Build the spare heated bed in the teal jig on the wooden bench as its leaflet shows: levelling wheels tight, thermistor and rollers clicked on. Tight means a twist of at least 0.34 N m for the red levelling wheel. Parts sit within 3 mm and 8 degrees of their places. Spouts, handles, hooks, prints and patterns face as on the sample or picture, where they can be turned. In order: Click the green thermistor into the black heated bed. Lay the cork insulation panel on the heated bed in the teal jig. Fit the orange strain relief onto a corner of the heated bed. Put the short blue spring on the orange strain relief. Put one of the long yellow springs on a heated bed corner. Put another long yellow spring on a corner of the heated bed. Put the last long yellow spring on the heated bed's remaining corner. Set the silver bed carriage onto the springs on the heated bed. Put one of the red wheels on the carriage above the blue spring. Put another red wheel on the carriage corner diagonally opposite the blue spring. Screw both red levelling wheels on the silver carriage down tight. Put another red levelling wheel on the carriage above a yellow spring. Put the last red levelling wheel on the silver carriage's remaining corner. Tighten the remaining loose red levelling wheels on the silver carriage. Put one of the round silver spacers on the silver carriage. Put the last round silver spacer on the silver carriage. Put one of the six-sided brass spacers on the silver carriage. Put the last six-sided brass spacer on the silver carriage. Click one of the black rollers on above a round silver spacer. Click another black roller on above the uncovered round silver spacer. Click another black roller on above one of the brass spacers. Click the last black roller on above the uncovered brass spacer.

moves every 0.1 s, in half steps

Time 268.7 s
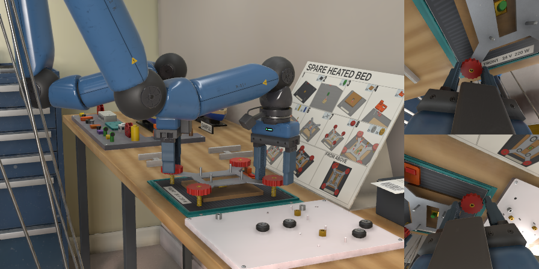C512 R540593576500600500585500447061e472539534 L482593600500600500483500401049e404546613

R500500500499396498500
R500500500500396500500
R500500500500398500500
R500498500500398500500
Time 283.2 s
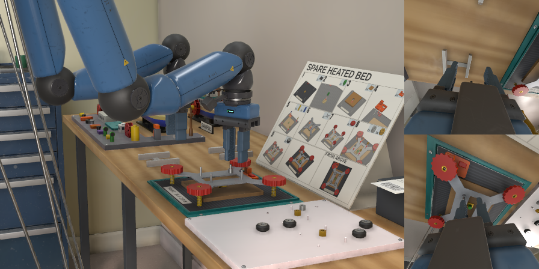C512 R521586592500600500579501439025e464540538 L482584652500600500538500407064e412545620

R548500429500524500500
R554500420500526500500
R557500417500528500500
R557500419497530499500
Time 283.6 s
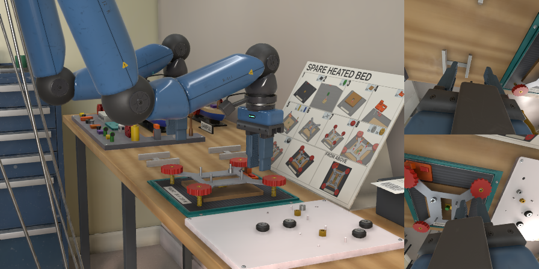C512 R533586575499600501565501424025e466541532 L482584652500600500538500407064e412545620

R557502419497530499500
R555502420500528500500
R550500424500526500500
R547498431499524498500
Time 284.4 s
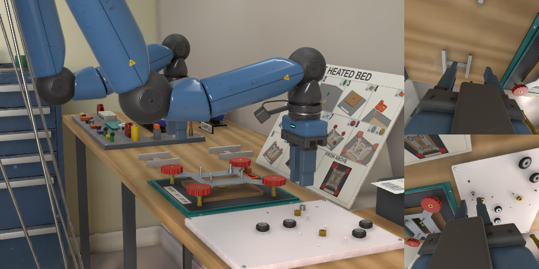C512 R551586549499600500538501408025e475539526 L482584652500600500538501407064e412545620

R505500492
hold
R500500500499500498500
R498500501
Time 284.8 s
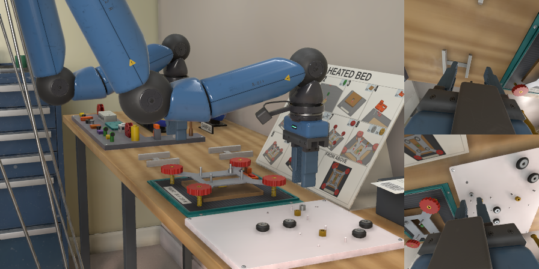C512 R551587548500600500537500407025e476539525 L482584652500600500538501407064e412545620

hold
hold
R500506500
R500516500
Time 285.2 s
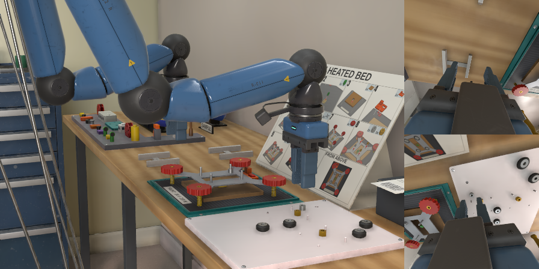C512 R551588548500600500538500407025e475539525 L482584652500600500538501407064e412545620

R498530501
R499542503
R501542502
R500534500
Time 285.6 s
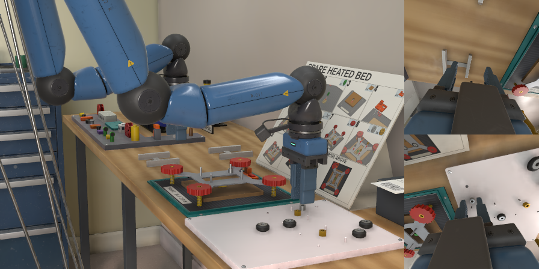C512 R551596549500600500538500407025e475539525 L482584652500600500538501407064e412545620

R500524500
R500516500
hold
hold
R500498500500500500475
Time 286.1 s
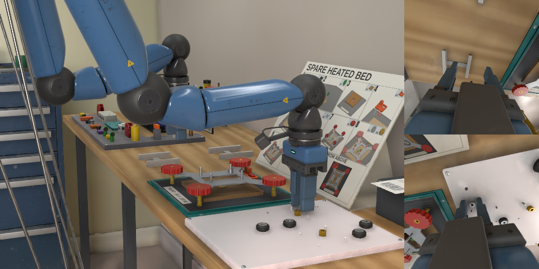C512 R551599549500600500538500407025e475539525 L482584652500600500538501407064e412545620

hold
hold
hold
hold
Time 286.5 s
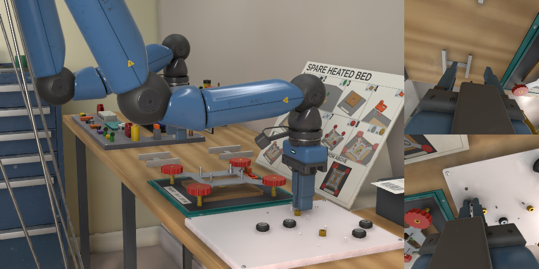C512 R551599549500600500538500407011e475539525 L482584652500600500538501407064e412545620

hold
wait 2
R498490501
R498476501
R498456501
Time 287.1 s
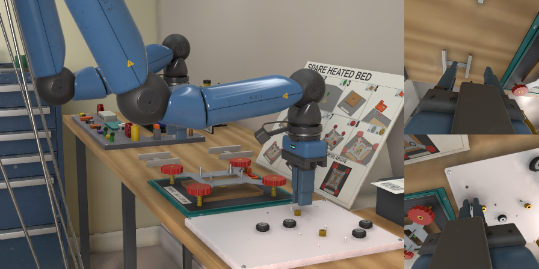C512 R551595549500600500538500407011e474539525 L482584652500600500538501407064e412545620

R497442503
R484446514
R467458527
R448478543
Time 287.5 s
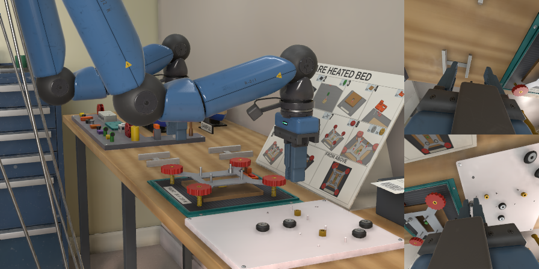C512 R546585553500600500538500407011e473540526 L482584652500600500538501407064e412545620

R431494556
R425500562
R424500565
R424500565
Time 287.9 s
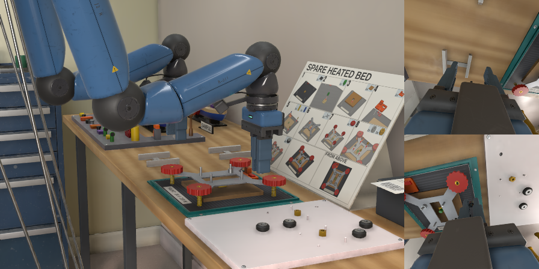C512 R529584567501600500538500407011e463543527 L482584652500600500538501407064e412545620

R424500565
R424500565
R423500563
R428500559
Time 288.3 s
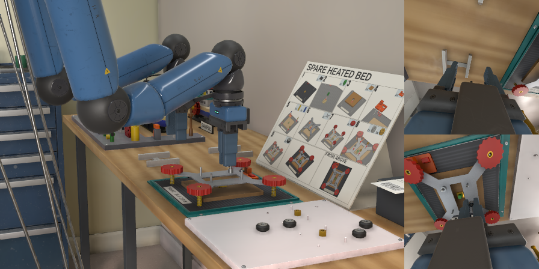C512 R512585581500600500538500407011e456544528 L482584652500600500538501407064e412545620

R435500554
R447500546
R460500536
R474500522
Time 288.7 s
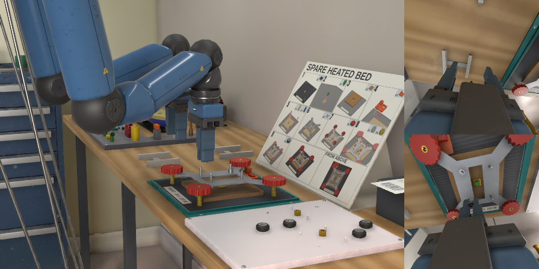C512 R501585591500600500537500407011e453544530 L482584652500600500538501407064e412545620

R484498514
R492498507498500501500
hold
hold
hold
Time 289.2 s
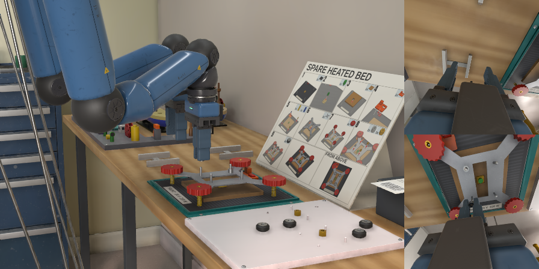C512 R500584592500600499537499407011e453544531 L482584652500600500538501407064e412545620

R499508498502500499500
R497516497
R497518497
R497516499
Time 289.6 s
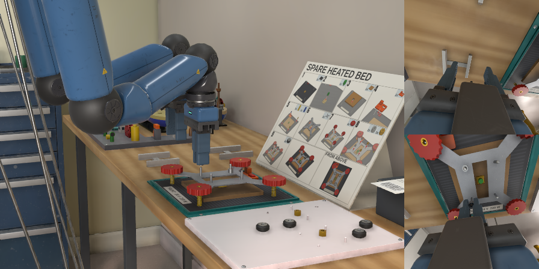C512 R500587592500600500537500407011e452545530 L482584652500600500538501407064e412545620

R500520500
R500524500
R500522500
R499516498
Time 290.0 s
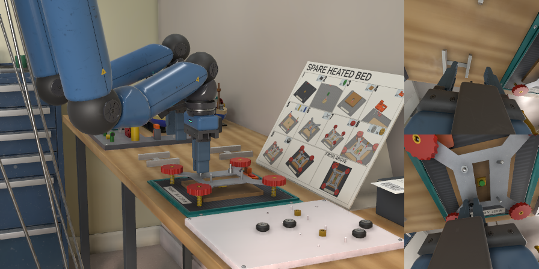C512 R500592592500600500537500407011e451545529 L482584652500600500538501407064e412545620

R500508500
R500502500
hold
hold
R500500500500500500513
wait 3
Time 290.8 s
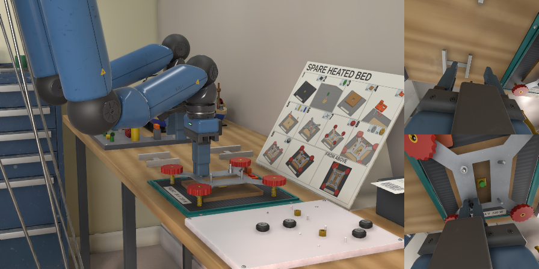C512 R500593592500600500537500407011e451545529 L482584652500600500538501407064e412545620

hold
hold
R500492500
R500480500
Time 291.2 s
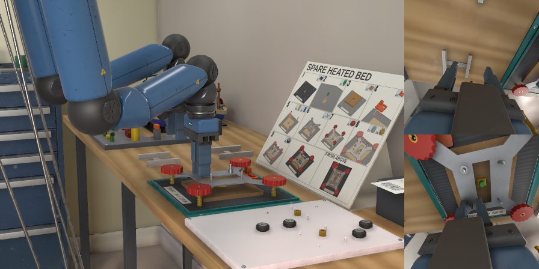C512 R500593592500600500537500407024e451545529 L482584652500600500538501407064e412545620

R504472494
R512466485
R529472468501498502497
R549488448501496502500
